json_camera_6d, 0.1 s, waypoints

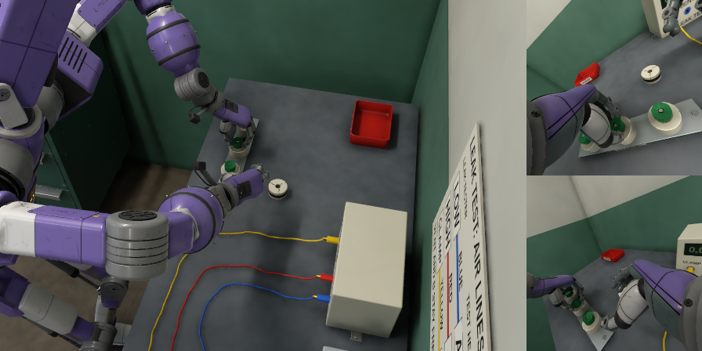R -56 -3 1305, -20 -17 97, 97 -20 17, 57, tips 15 10 124, 24 82 125, 6 83 125, -10 40 66. L -69 -94 1478, 0 62 78, -100 4 -3, 21, tips 16 -27 124, 24 -64 125, 5 -62 125, -10 -43 56. Base. Camera 1937, 0 -64 -77
{"right": {"position": [-0.056, -0.003, 1.305], "rotation": [-0.162, -0.966, -0.200, 0.966, -0.196, 0.167], "gripper": 0.057, "thumb": [0.015, 0.010, 0.124], "index": [0.024, 0.082, 0.125], "middle": [0.006, 0.083, 0.125], "ring": [-0.010, 0.040, 0.066]}, "left": {"position": [-0.069, -0.094, 1.478], "rotation": [0.050, 0.781, -0.623, -0.999, 0.037, -0.033], "gripper": 0.021, "thumb": [0.016, -0.027, 0.124], "index": [0.024, -0.064, 0.125], "middle": [0.005, -0.062, 0.125], "ring": [-0.010, -0.043, 0.056]}, "base": [0.000, 0.000, 0.000]}

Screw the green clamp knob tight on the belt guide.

{"right": {"position": [-0.055, -0.003, 1.305], "rotation": [-0.169, -0.966, -0.193, 0.965, -0.202, 0.165], "gripper": 0.057, "thumb": [0.015, 0.010, 0.124], "index": [0.024, 0.083, 0.125], "middle": [0.007, 0.083, 0.125], "ring": [-0.010, 0.041, 0.065]}, "left": {"position": [-0.067, -0.093, 1.477], "rotation": [-0.051, 0.775, -0.630, -0.999, -0.038, 0.034], "gripper": 0.007, "thumb": [0.018, -0.056, 0.114], "index": [0.022, -0.052, 0.121], "middle": [0.005, -0.050, 0.120], "ring": [-0.011, -0.043, 0.056]}, "base": [0.000, 0.000, -0.001]}
